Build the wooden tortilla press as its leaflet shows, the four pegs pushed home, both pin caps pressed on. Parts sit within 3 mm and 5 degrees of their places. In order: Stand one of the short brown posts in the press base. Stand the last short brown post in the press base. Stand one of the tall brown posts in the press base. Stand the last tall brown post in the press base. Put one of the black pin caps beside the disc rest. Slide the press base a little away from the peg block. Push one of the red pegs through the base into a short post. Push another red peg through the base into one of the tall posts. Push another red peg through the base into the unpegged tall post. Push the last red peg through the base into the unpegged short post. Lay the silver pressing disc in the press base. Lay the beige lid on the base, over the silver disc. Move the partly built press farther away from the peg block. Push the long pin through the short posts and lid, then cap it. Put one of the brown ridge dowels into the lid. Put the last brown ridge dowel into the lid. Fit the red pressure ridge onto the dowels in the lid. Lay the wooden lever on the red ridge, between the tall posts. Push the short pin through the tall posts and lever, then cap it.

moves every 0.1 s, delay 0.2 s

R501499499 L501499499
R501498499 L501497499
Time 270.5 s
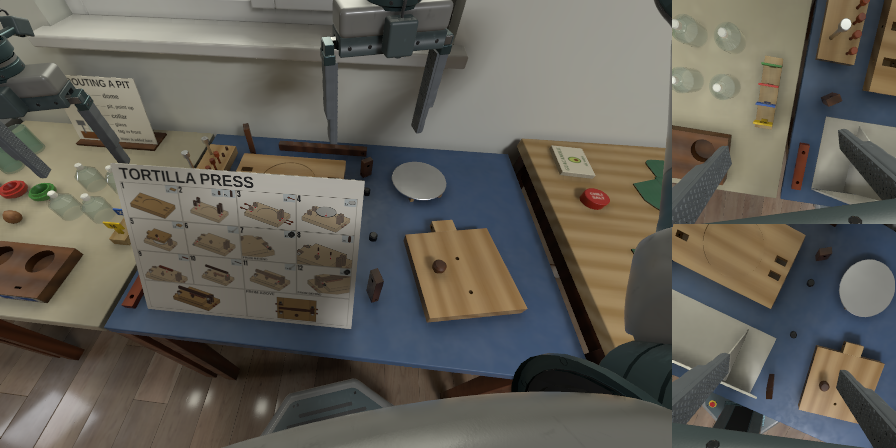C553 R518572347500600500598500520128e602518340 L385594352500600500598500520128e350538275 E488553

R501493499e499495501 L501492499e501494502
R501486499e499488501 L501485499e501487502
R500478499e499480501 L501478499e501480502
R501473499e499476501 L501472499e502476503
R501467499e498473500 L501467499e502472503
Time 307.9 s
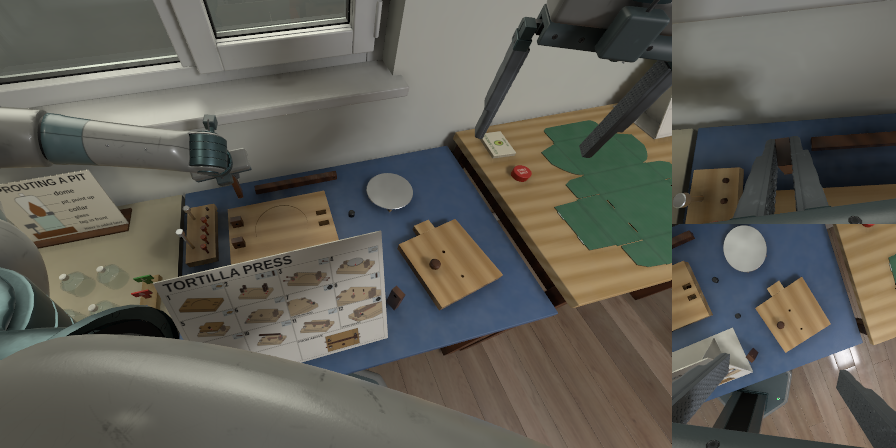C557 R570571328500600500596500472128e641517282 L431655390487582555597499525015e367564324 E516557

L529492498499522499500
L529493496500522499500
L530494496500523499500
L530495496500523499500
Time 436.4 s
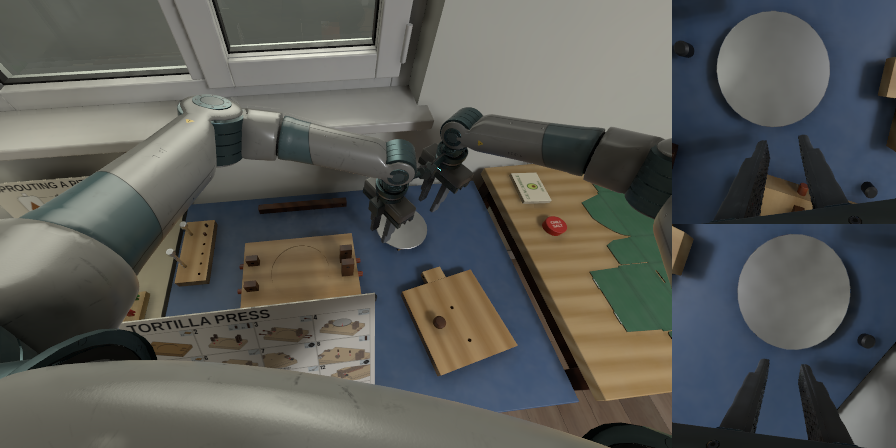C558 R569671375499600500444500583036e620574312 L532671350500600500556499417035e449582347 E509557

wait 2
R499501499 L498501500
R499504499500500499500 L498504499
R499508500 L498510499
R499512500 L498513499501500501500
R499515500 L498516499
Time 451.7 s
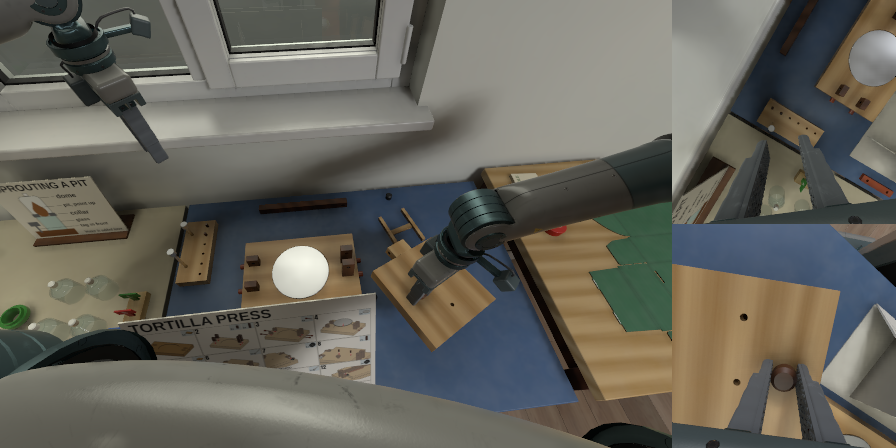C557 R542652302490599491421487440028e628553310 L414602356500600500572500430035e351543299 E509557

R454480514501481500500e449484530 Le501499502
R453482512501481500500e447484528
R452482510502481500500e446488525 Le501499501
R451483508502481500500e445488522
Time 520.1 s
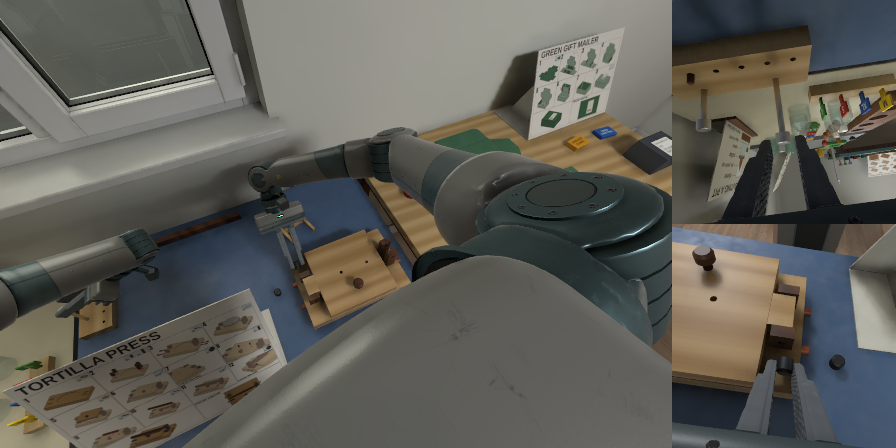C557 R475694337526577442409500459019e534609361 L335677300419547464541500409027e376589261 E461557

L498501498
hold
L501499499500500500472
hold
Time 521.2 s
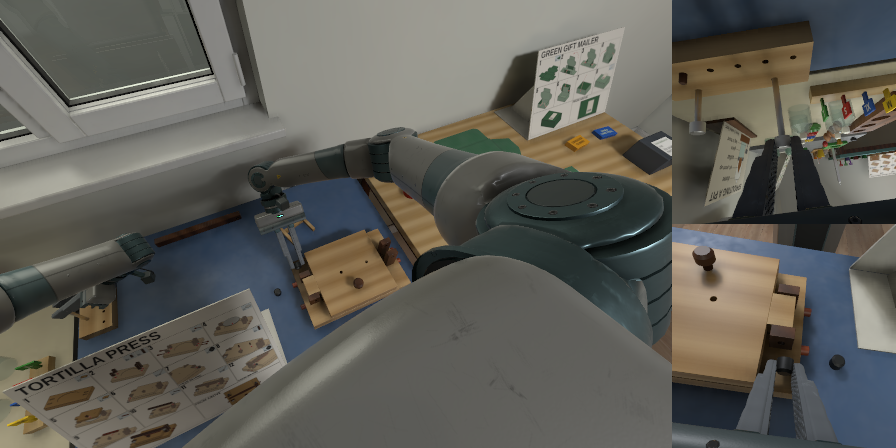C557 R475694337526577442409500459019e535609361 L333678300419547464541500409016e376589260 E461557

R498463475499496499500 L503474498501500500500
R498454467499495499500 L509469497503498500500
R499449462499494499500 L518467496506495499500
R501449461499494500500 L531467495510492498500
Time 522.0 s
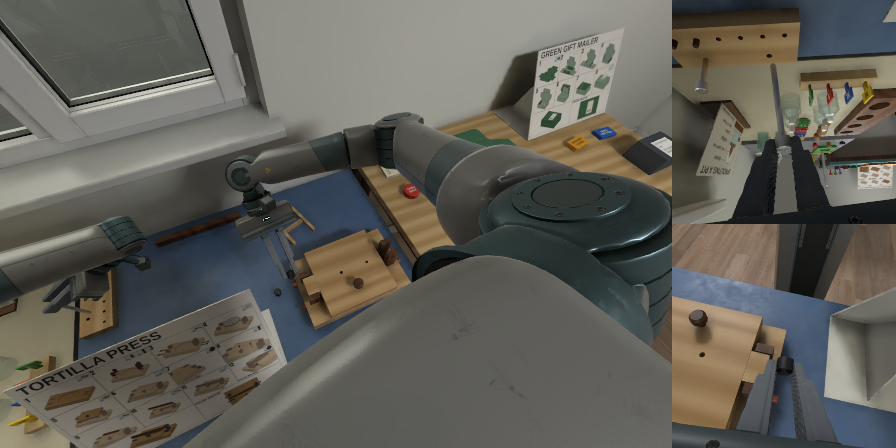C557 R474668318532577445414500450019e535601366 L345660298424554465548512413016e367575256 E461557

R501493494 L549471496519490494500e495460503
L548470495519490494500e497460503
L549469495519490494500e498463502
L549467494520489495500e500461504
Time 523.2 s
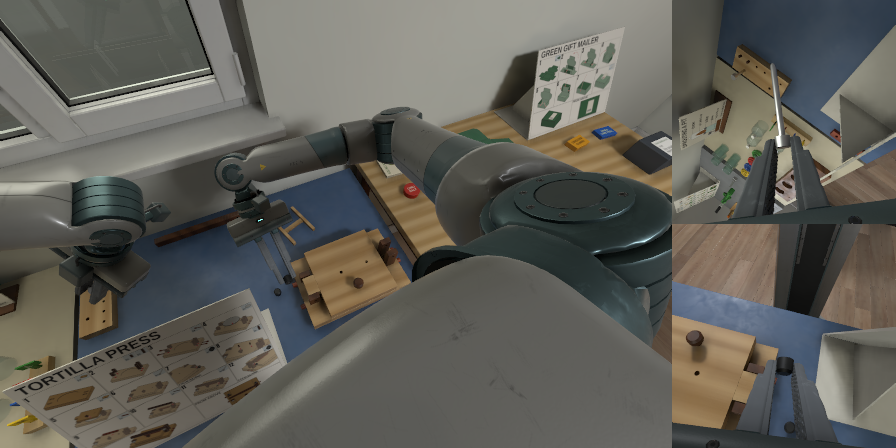C557 R474662314533577445414500448019e535600366 L396624292440580491575552460016e371529263 E461557

L524477494508494500500
L513488497504496500500
L505495498
hold
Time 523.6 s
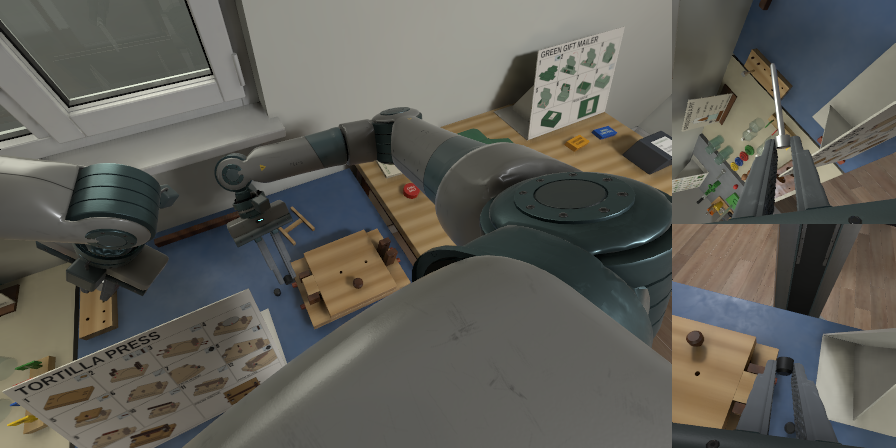C557 R474662314533577445415500448019e534601366 L407613290440580497578558474016e377520267 E461557

hold
hold
hold
hold
R500499498 L500499499
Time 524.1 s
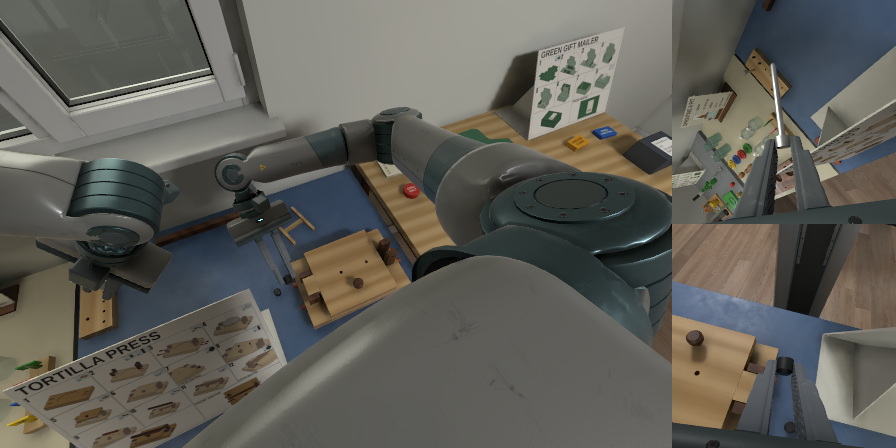C557 R474662314533577445414500448019e534600366 L408612290440580496578558476016e378520267 E461557

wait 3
B500500499
B500500490
B499500473
B498500455
B497500444
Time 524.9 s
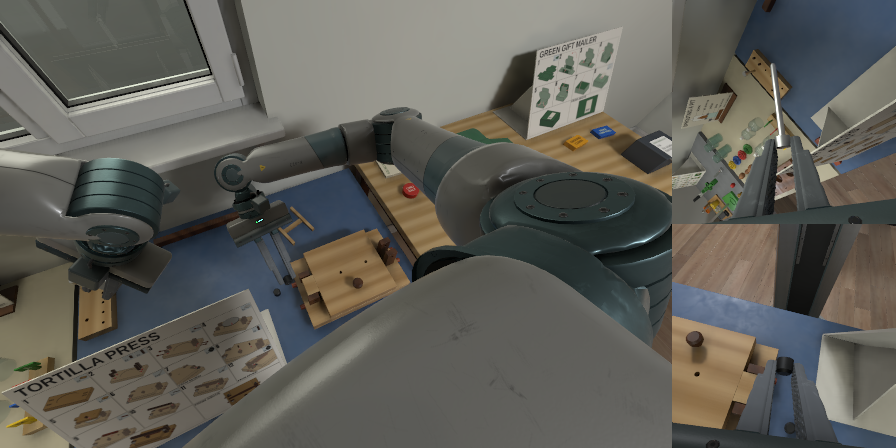C557 R474662314533577445415500448019e537601366 L408613290440580497578558476016e379520269 E461557

B497500440
B497500442
B498500452
B499500468
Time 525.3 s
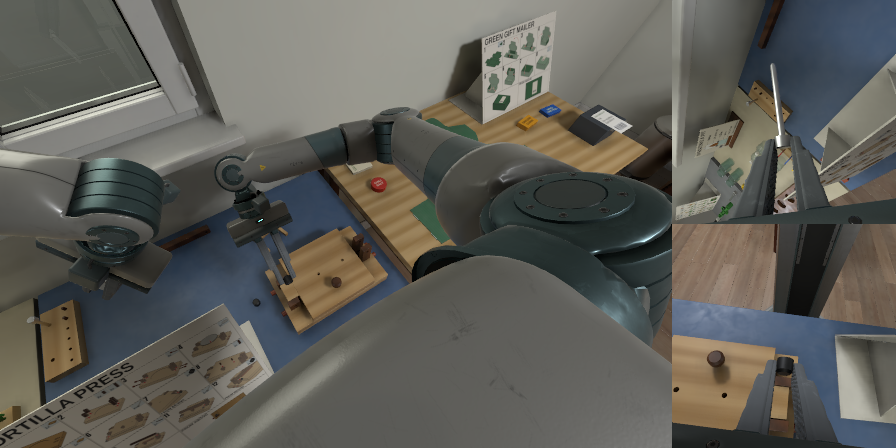C557 R474662314533577445414500448019e537601365 L408612290440580496578558476016e379520270 E461557

hold
R498499498501499500500
hold
hold
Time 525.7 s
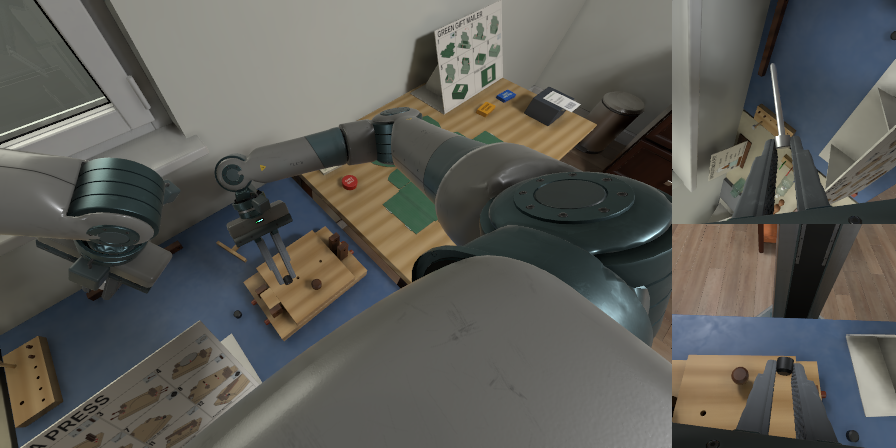C557 R473662314533577445414500448019e534601366 L408612290440580496578558476016e377520267 E461557

hold
hold
B500500506
B500500520
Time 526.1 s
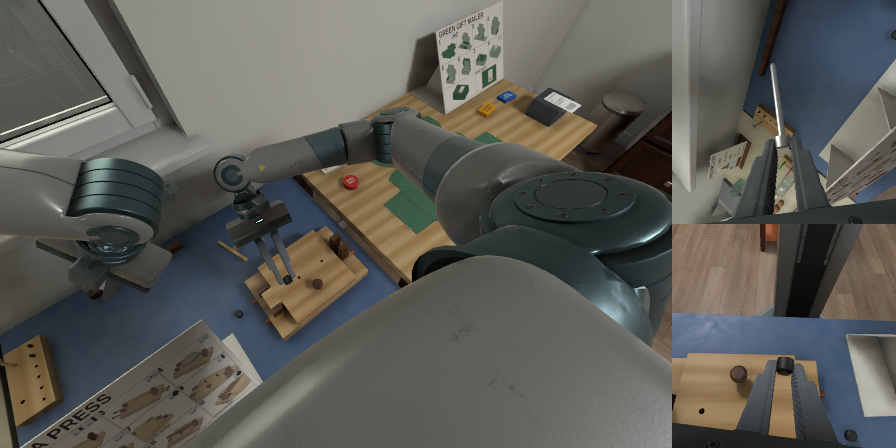C557 R474662314533577446415500448019e534600366 L408612290440580496578558476016e378520267 E461557

B500500537
B500500551
B500501559
B500501559
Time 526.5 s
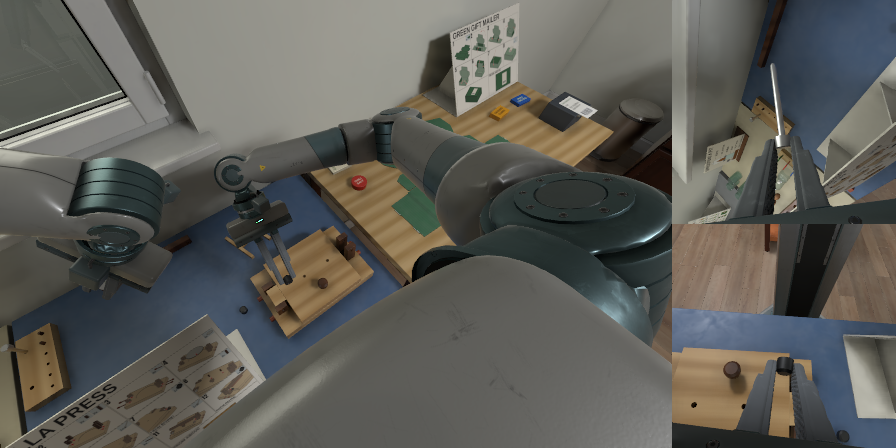C558 R473662313533577446415500448019e530600366 L408612290440580496578558475016e376520264 E461557

B500501552
B500500538
B500500520
hold
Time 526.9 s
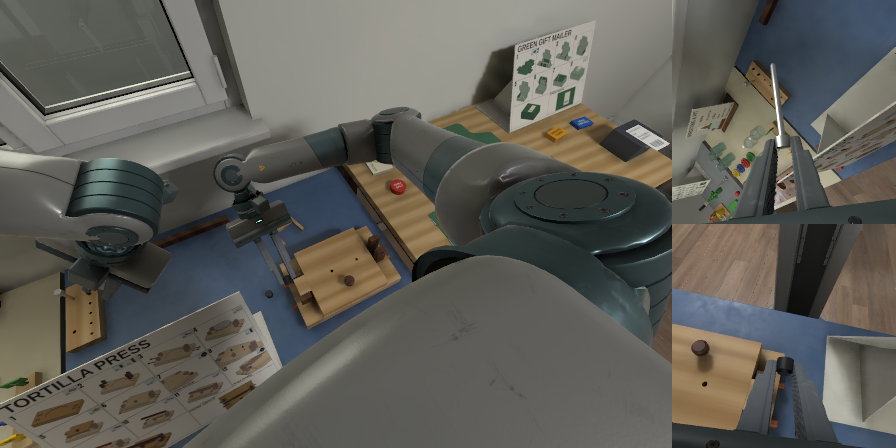C557 R474662314534577446415500447019e533600367 L408613290440580497578558476016e378520266 E461557

hold
hold
hold
hold
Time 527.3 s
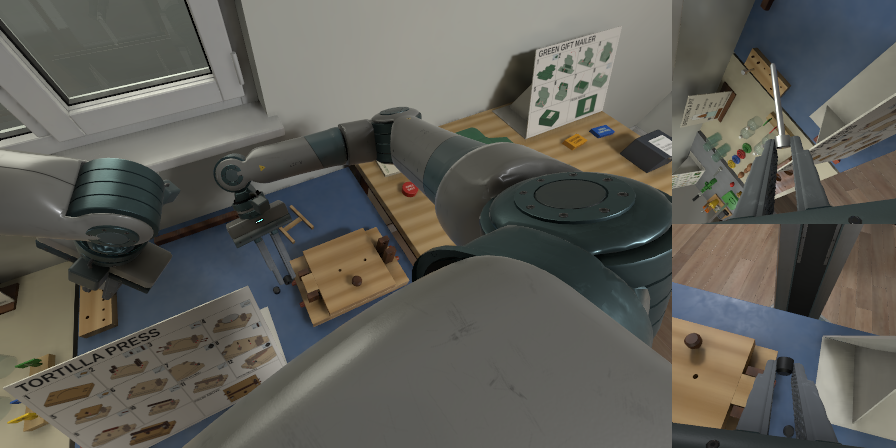C557 R474662314533577446415500448019e534600366 L408612290440580496578558476016e378520267 E461557

Le501497500
Le507486501
Le514475502
Le519469503
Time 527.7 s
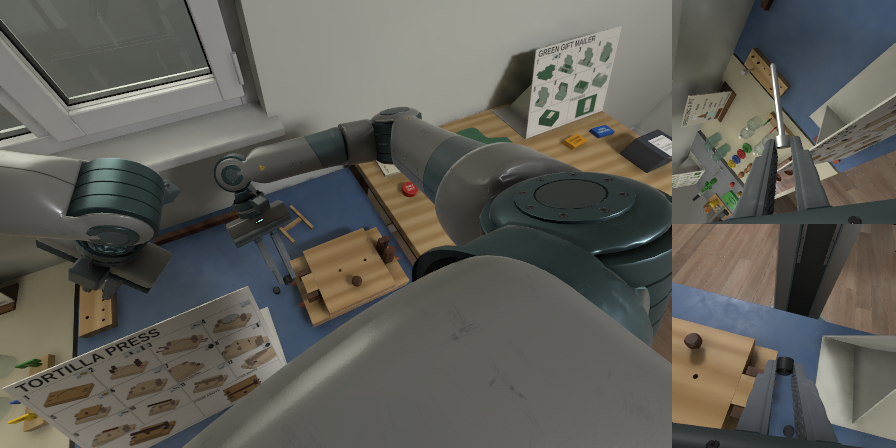C557 R474662314533577446415500448019e534600366 L408613290440580496578558476016e379518268 E461557

Le521467503
L501498499e522468503
R500503502 L506496497501500499500e518475501
R500509506500501500500 L513492496501500498500e512483500
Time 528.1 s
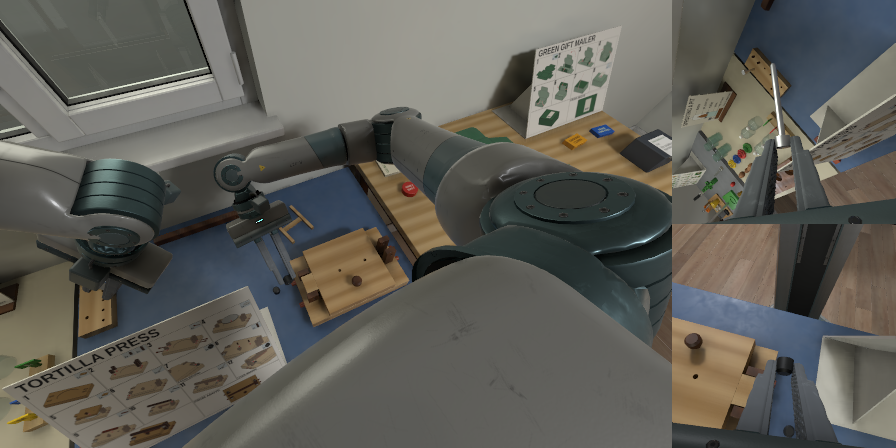C557 R474662314533577446415500448019e534600366 L408613290439580497578558475016e386507269 E461557

R500518514500503499500 L525485494502500496500e510485499
R500526522500504499500 L537477492503500494500
R500534529500504500500 L548473490504500493500
R500539533500505500500 L555471490505499492500
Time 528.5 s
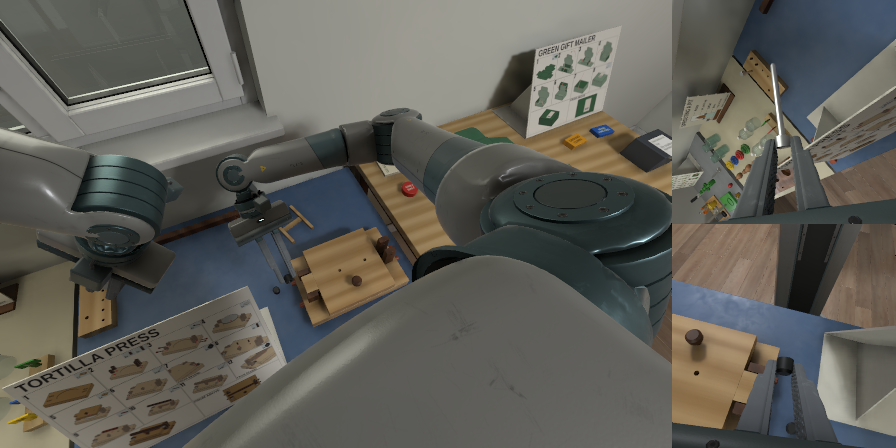C557 R474666317533577445414500449019e535602365 L414609289442581498579556476016e392500269 E461557

R500541534501505500500 L559476491506498491500
R500541533501505500500 L561483492507498489500
R500538529501504501500 L558500494508497488500
R500535524502504501500 L554516496509495488500
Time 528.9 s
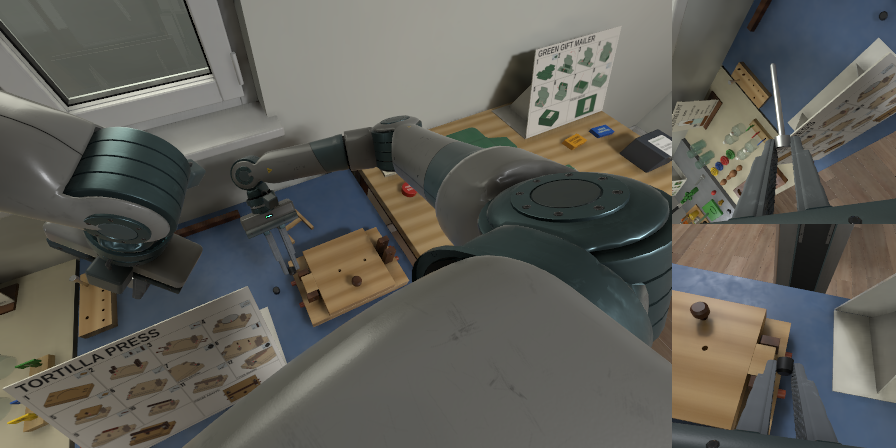C557 R473680329530576442411500454019e534605363 L433600286450587503585549481016e400493270 E461557

R499527517 L546534498509494489500
R499519511502502501500 L539547499509494490500
R500510505 L531555498508494491500
L525558497508494492500
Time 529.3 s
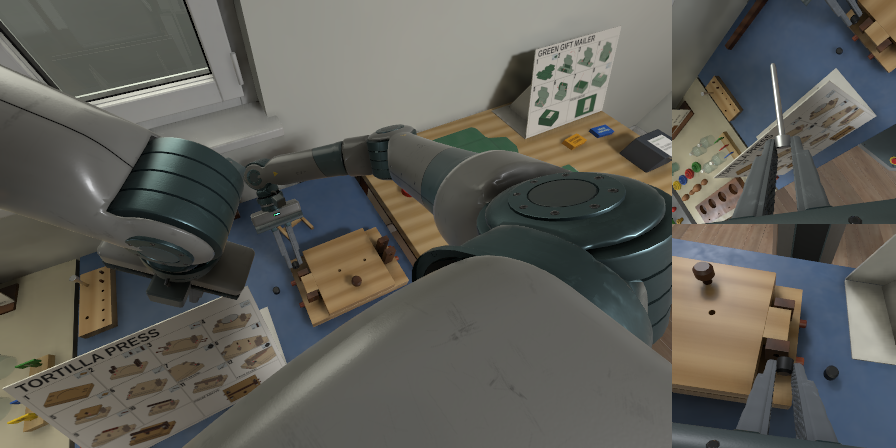C557 R473692337527576441409500458019e532608361 L451607285461592510591539491016e409499280 E461557

L520558496507495493500
L518556495507495494500e519549527
L517554495506495495500e522546524
L517552494506495495500e520547521
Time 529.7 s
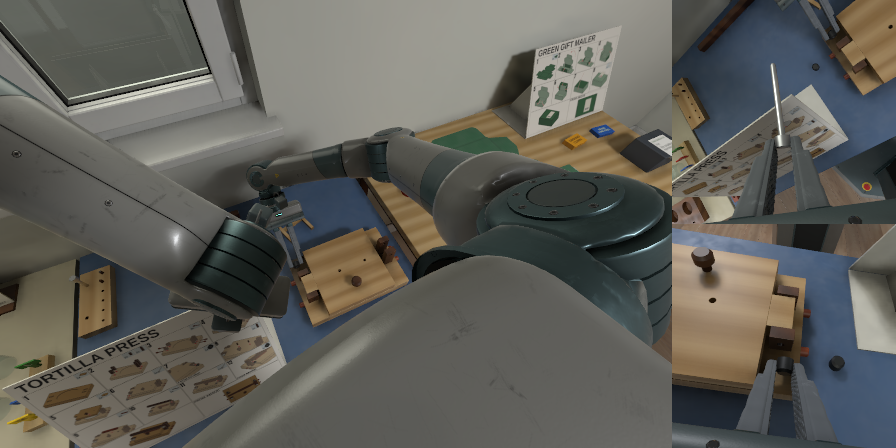C557 R473694338526577442409500459019e533609361 L460628285469594516595531501016e416518292 E461557

L517551494505495496500
R500499499 L518552493506495496500
L519553493506494496500
L521553493506494495500
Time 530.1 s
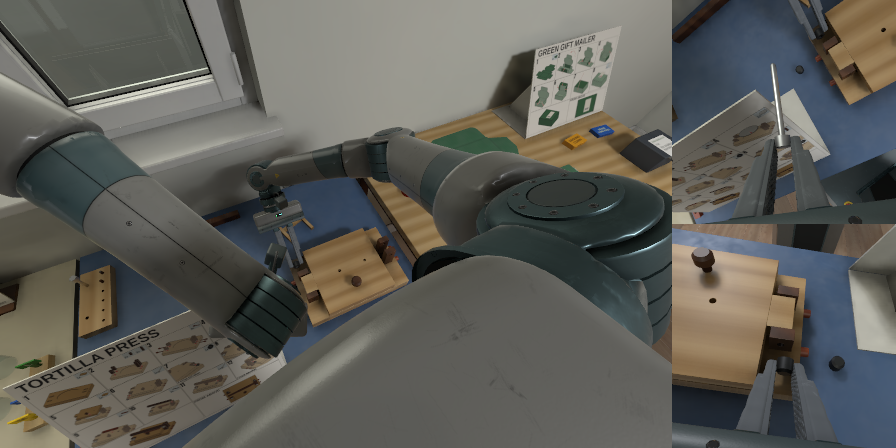C557 R473694338526577442409500459019e532609361 L466647283473594520596526509016e424537299 E461557

L524552493507494495500
L528552493507493495500e506581495
L532552495508492495500e497597484
L535551496509491494500e491605473
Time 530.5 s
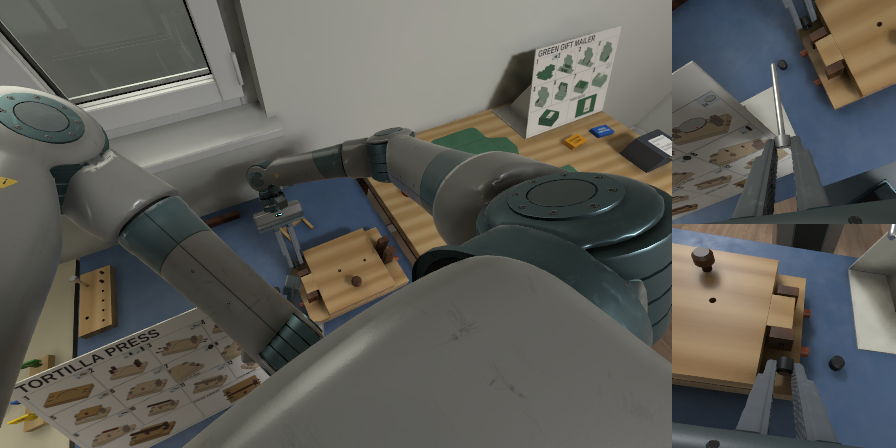C557 R473694338526577442409500459019e532609361 L474667281476594526596520518016e430562301 E461557

L537547500510491494500e495601465
L539542503511491494500e500595458
L537535507511491495500e504581457
L534528509511492495500e507567459
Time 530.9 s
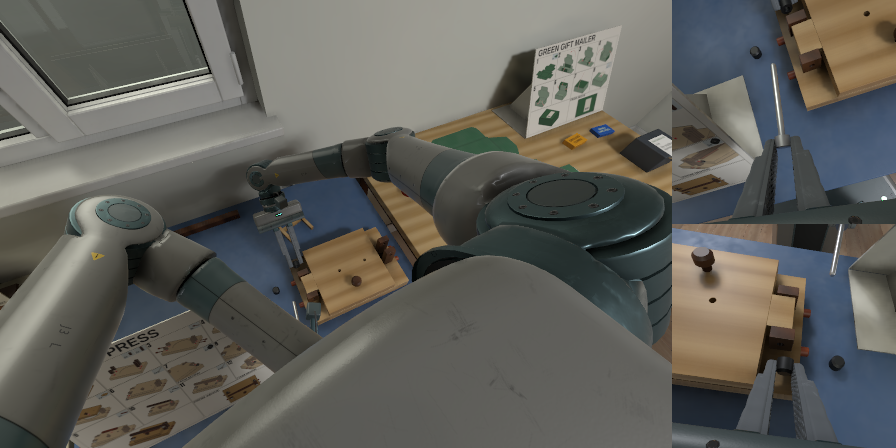C557 R473694338526577442409500459019e533609361 L486684281479592532595511530016e429598290 E461557

L526519510509494496500e507547468
L518512508507496497500e505531478
L509506506e502516488
L503502502502499499500
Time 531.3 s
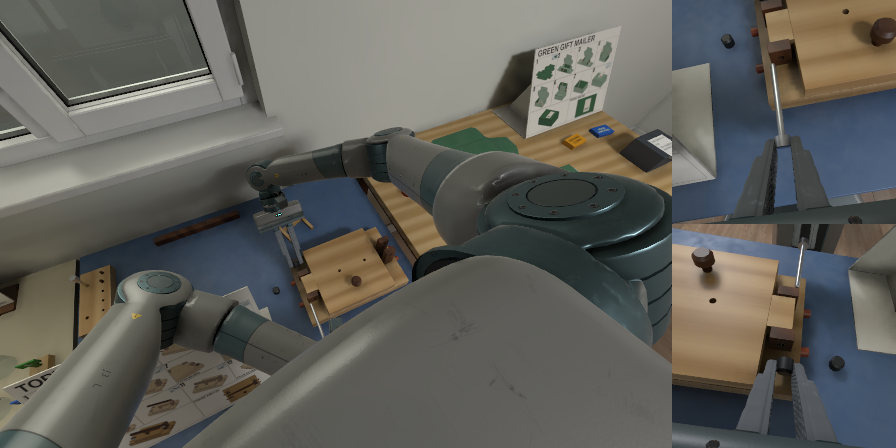C557 R473694338526577442409500459019e532609361 L498694284480589541592502540016e432618278 E461557

hold
L500499499
hold
hold
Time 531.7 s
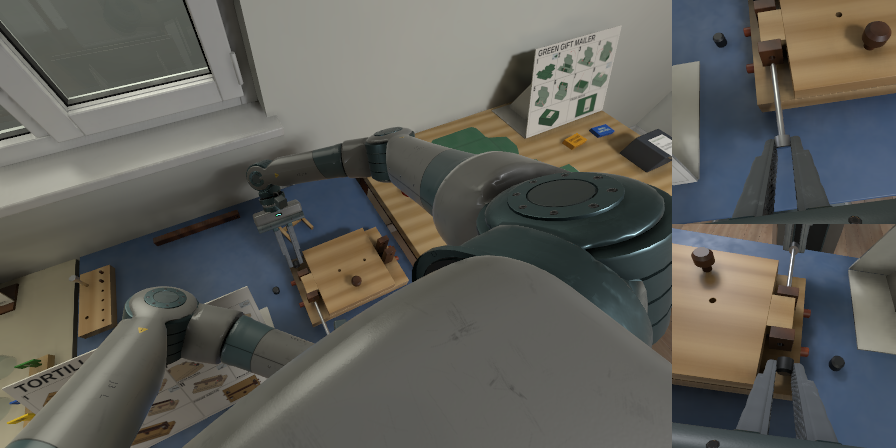C557 R473694338526577442409500459019e532609361 L499695285481588543591500541016e432619277 E461557

L500499500
Le497504495
L498499502e495507492
L497499503501500501500e493508490
L497499504e494507492
L498499504e494507492
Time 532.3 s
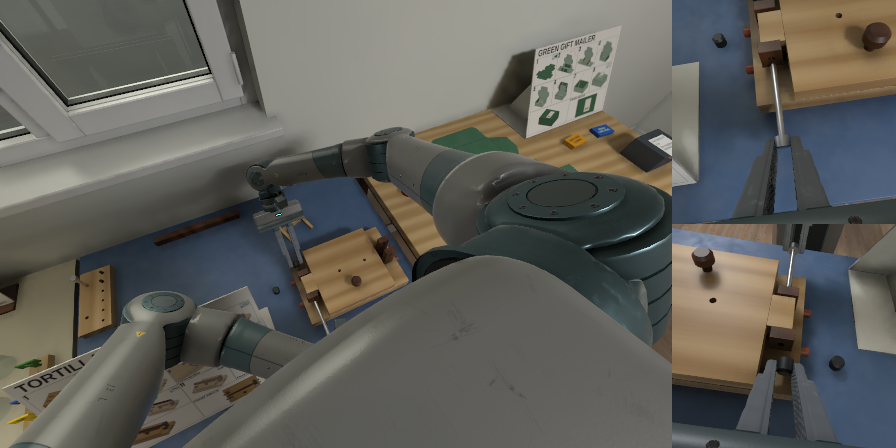C557 R473694338526577442409500459019e532609361 L499695286481588543591500541016e431621274 E461557

L498499505e493507492
L497499505e492506492
L497499505e493503495
L497499505
